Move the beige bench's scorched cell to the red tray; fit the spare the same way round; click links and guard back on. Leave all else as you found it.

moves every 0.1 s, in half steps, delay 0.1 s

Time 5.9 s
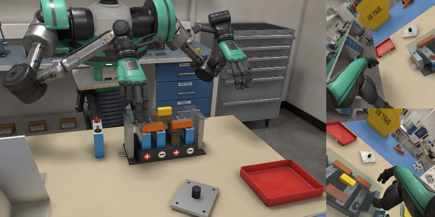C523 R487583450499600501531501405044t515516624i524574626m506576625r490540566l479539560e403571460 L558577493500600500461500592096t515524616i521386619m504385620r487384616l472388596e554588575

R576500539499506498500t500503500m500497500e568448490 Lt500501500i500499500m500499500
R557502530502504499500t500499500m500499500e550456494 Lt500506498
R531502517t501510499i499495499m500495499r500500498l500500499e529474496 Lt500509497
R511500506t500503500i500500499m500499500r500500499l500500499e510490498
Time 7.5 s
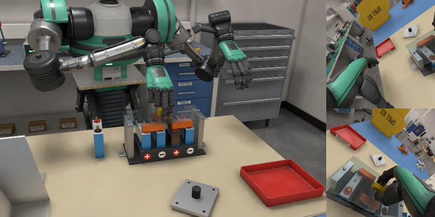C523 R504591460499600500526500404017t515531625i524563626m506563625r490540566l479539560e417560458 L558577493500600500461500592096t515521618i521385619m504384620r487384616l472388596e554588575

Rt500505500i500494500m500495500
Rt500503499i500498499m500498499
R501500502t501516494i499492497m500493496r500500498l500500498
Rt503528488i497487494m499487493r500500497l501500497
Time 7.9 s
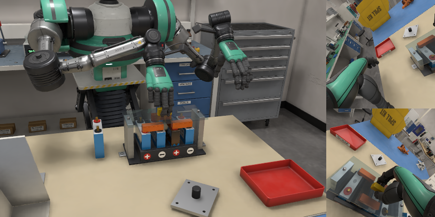C523 R504591460499600500526500404012t515533624i524560625m506560625r490540566l478539559e417560458 L558577493500600500461500592096t515521618i521385619m504384620r487384616l472388596e554588575

Rt504533484i497483493m499484492r500500497
Rm499484492r500500497l501501497
Rt504532485i497483493m500483492r500500497
Rr500500497l500500498
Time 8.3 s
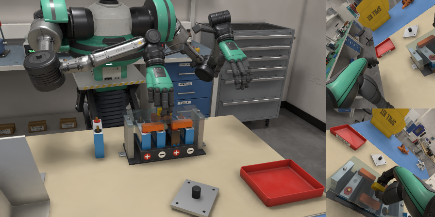C523 R504591460499600500526500404010t515535624i524560625m506560625r490540562l479540556e417560458 L558577493500600500461500592096t515521618i521385619m504384620r487384616l472388596e554588575

R500494500r500500497l500500498
R500486500
R501480502r500501497l500501498
R501472502
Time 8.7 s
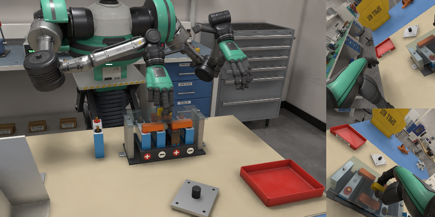C523 R504590459499600500526500404010t516534624i523559625m508559625r490540559l479540554e417560458 L558578493500600500461500592096t515521618i521385619m504384620r487384616l472388596e554588575

R499470503e504478494
R501464502r500501499l500501498e504462489
R503470501e502464490
hold
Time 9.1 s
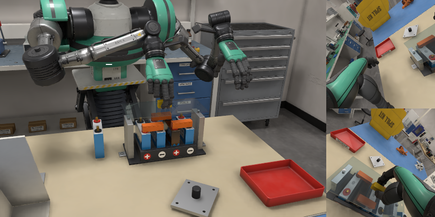C523 R504584460500600500526500404010t516535624i523559625m508559625r490541557l478541552e418555457 L558577493500600500461500592096t515521618i521385619m504384620r487384616l472388596e554588575

Rt504532484m497483491r499501499
R497498499
hold
hold
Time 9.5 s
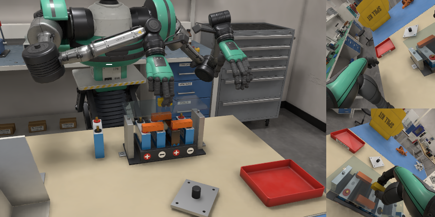C523 R504583460499600500526500404010t516535624i523559625m508559625r490542556l478542551e418553456 L558577493500600500461500592096t515521618i521385619m504384620r487384616l472388596e554588575

R487500480
R473502457
R458506433
R450508419
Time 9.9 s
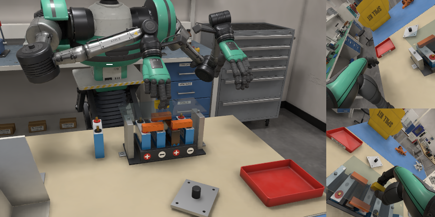C523 R500584454499600500526500404010t516535624i523559625m508559625r490542556l478542551e414553456 L558577493500600500461500592096t515521618i521385619m504384620r487384616l472388596e554588575

R444510411498500501500
R444510411e429494496
R444510411e432492499
R446510410497500499500e438494503
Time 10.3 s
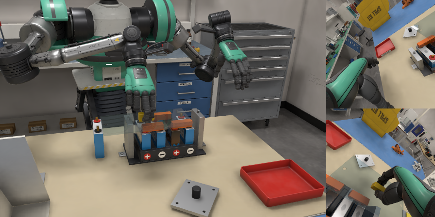C523 R488586434499600499527500404010t516535624i523559625m508559625r490542556l478542551e397553454 L558577493500600500461500592096t515521618i521385619m504384620r487384616l472388596e554588575

R445518413e443500505
R447524414498500501500
R450544421
R460560432
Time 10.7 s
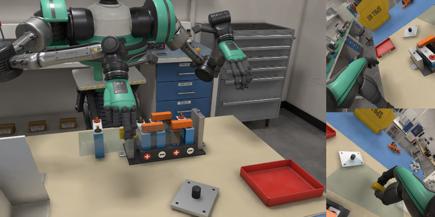C523 R478591418498600499527499404010t516535624i523559625m508559625r490542556l478542551e388553455 L558577493500600500461500592096t515521618i521385619m504384620r487384616l472388596e554588575

R474584459
R487594480497502499500t504532485i498484494m497482490r500501499
R498596494e498528510
R500586500
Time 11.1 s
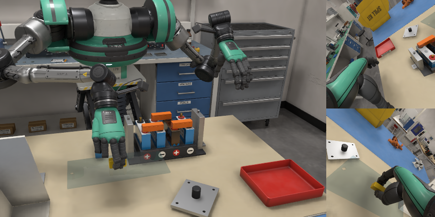C523 R473608410498600498526499403010t517534624i525559625m511559625r490543556l478542551e384559457 L558577493500600500461500592096t515521618i521385619m504384620r487384616l472388596e554588575

R503566501
R501548502t503525490i497489496m495484492
R500524500t501509497i499496499m498495498
Rt500499500i500501500m501500500
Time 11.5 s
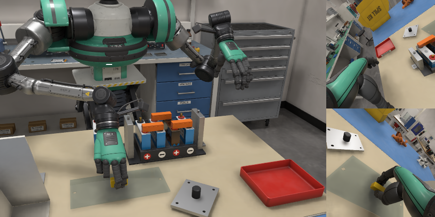C523 R473621410498600498526499403011t518534624i526559625m510559625r490543556l478542551e385564459 L558577493500600500461500592096t515521618i521385619m504384620r487384616l472388596e554588575

Ri500501500m501501500
R501498502t499499500i500502500m501502500
Rt500499500i500502500m500502500
Rt499496499i500505499m500506499r500499501l500499501
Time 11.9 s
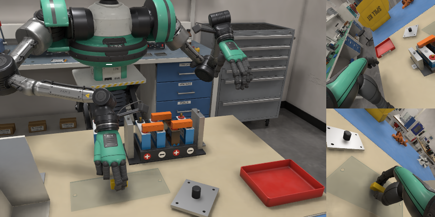C523 R473622410498600498526498403015t517531624i526561626m511561626r490543556l478542551e385564459 L558577493500600500461500592096t515521618i521385619m504384620r487384616l472388596e554588575

Rt499492500i499508500m499509500r500499502
Rt498494500m497507500r500500505l500499504
Ri499504500m497503500r500499504l501499504
R500494500i499501500m497500500r500499507l501499506
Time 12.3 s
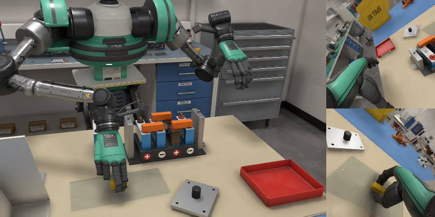C523 R473621410498600498526498403030t516525624i525569625m508570625r490542560l478540554e385564459 L558577493500600500461500592096t515521618i521385619m504384620r487384616l472388596e554588575

R500474500l500500503
R500446500t500498500i499501500m499501500r500499504l500500503
R498418501r500500502
R501400506i500501500r500500501
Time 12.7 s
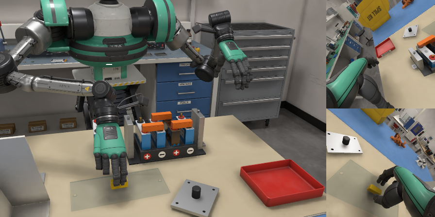C523 R473614410498600498526498403031t515524624i524570625m507570625r490540565l478540558e384562459 L558577493500600500461500592096t515521618i521385619m504384620r487384616l472388596e554588575

R512400528l501500501e503462488
R524412551
R536434574
R543452588503498501500
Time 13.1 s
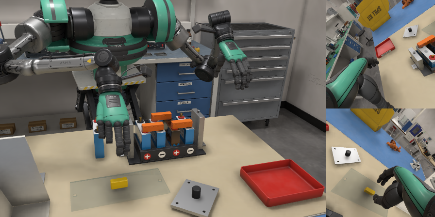C523 R476595416499600497526498403033t515523624i524570625m507571625r490541566l479540559e385555456 L558577493500600500461500592096t515521618i521385619m504384620r487384616l472388596e554588575

R546470596
R549476597502500499500
R549480598e559496494
R549480598
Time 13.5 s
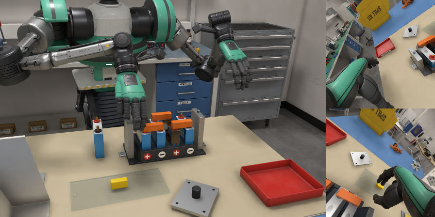C523 R486589436499600498526499403033t515523624i524570625m507571625r490541566l479540559e393555455 L558577493500600500461500592096t515521618i521385619m504384620r487384616l472388596e554588575

R549482598503500501500
R549484598e576498504
R549492598e575476502
R545504594502500499500e569454503
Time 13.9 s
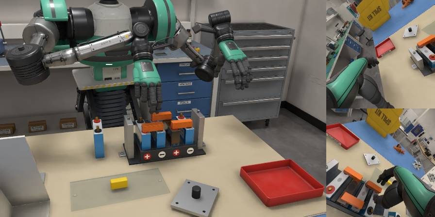C523 R497585459499600499526499403033t515523624i524570625m507571625r490541566l479540559e411553455 L558577493500600500461500592096t515521618i521385619m504384620r487384616l472388596e554588575

R531534565e544458501
R516558532t500503500i500498500m500497500e520482502
R504564509t500505500i500495500m500495500e503510501
R501550502e499518503
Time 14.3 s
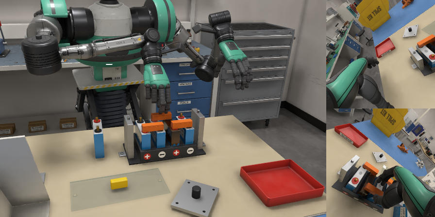C523 R502595468499600499526499403028t515525624i524568625m507568625r490541566l479540559e418548455 L558577493500600500461500592096t515521618i521385619m504384620r487384616l472388596e554588575

R500530500502500499500t500504500i500495500m500495500
Rt500504500i500495500m500495500
Ri500495500m500495500
Rt500504500i500495500m500495500
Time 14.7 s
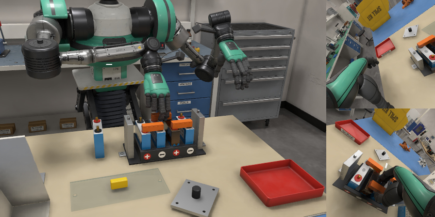C523 R502598468500600500526500403019t515529624i524563625m507563625r490541566l479540559e417550456 L558577493500600500461500592096t515521618i521385619m504384620r487384616l472388596e554588575

Rt500504500i500499500m499500500
Rt500504500
Rt500510497i499493498m499493497r500500499
Rt502521491i498486495m500486494r500500497l500500498
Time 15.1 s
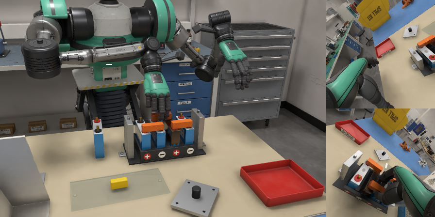C523 R502598468500600500526500403016t515532625i524562626m506563626r490541566l479540559e417550456 L558577493500600500461500592096t515521618i521385619m504384620r487384616l472388596e554588575

Rt503530486i497481493m499482491
Ri497483493m499483492r500500497l501500497
R498492501t503530487r500500497
R498484501l501501498
R498478501i496483493r500500497l500500498
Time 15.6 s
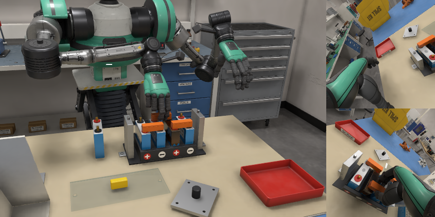C523 R502598468500600500526500403012t515533624i525560625m506560625r490540562l479540556e417550456 L558577493500600500461500592096t515521618i521385619m504384620r487384616l472388596e554588575

R499474503
R498472501r500501497l500500498
R500466500
R502474499r500501498l500501498
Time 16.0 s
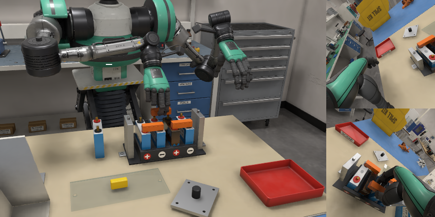C523 R502594468500600500526500403012t515533624i524560625m506560625r490541559l479540554e417548455 L558577493500600500461500592096t515521618i521385619m504384620r487384616l472388596e554588575

hold
Rr500501498l500501498
hold
R500500496
R510498474
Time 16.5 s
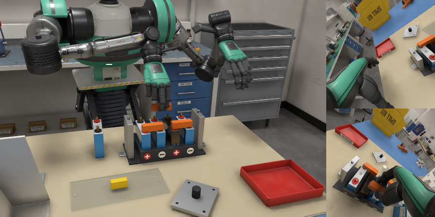C523 R502590468500600500526500403012t515533624i524560625m506560625r490542556l478541551e418547455 L558577493500600500461500592096t515521618i521385619m504384620r487384616l472388596e554588575

R520498446
R531498417497500499500e499486498
R539498398e504484498
R544500389497498499500e512488502
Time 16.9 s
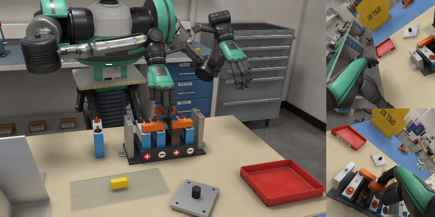C523 R506590458499600500526500403012t515533624i524560625m506560625r490542556l478541551e418546455 L558577493500600500461500592096t515521618i521385619m504384620r487384616l472388596e554588575

R544506391497498499500e519496505
R541520395e526504509
R538540403497500497500e529514511
R529570426e525528513
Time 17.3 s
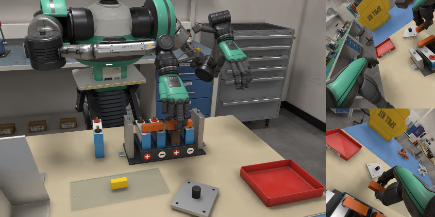C523 R514592436499600499527499404012t515533624i524560625m506560625r490542556l478541551e422545456 L558577493500600500461500592096t515521618i521385619m504384620r487384616l472388596e554588575

R519596453e521540513
R508608479
R501602493
R500580500497500499500
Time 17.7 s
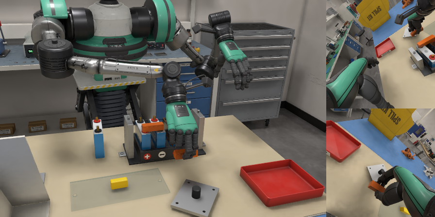C523 R518610424499600498527498404012t515533624i524560625m506560625r490542556l478541551e426552459 L558578493500600500461500592096t515521618i521385619m504384620r487384616l472388596e554588575

R501556502t502524491i498487496m499488495r499501500
R501528502t501508498i499496499m500496499r500501500
R498512501t500499500i500501500m500501500r500499500
R500502500t500499500r500499500
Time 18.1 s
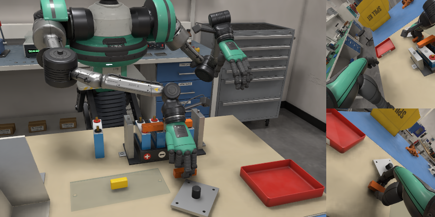C523 R519622424500600497527497404013t515533624i524560626m506560626r490543556l478541551e428558461 L558577493500600500461500592096t515521618i521385619m504384620r487384616l472388596e554588575

Rt500499500i500502500m500502500
Rt500499500i500502500m500503500
Rt500496500i500506500m500507500r500500501l500499501
Rt500493500i500507500m500511500r500498503l501497503
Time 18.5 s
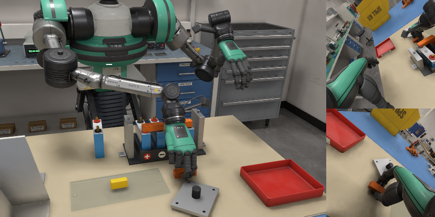C523 R519622425500600497527497404017t515530624i524562626m506561625r490542556l478541551e428558461 L558577493500600500461500592096t515521618i521385619m504384620r487384616l472388596e554588575

Rm500512500r500499506l500498505
Rt500497500m500510501r500499504
Rl500500502
Rr500501504l500501503
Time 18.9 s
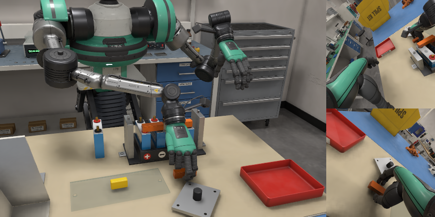C523 R519622424500600497527497404032t515523624i524569626m506572625r490540561l478539555e428558461 L558577493500600500461500592096t515521618i521385619m504384620r487384616l472388596e554588575

Rr500500504
R500496500m501501501r500501503
R500476500m501500501r500500502l501500501
R498450501i500501500e493472490
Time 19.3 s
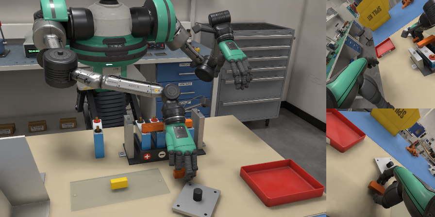C523 R519622424500600497527497404033t515523624i524569626m506574625r490541565l478540558e428558461 L558577493500600500461500592096t515521618i521385619m504384620r487384616l472388596e554588575

R498420505t500499500m500497500e490460487
R498402512i500501500m499497499l500499501e487454486
R499402533
R497412558503500501500
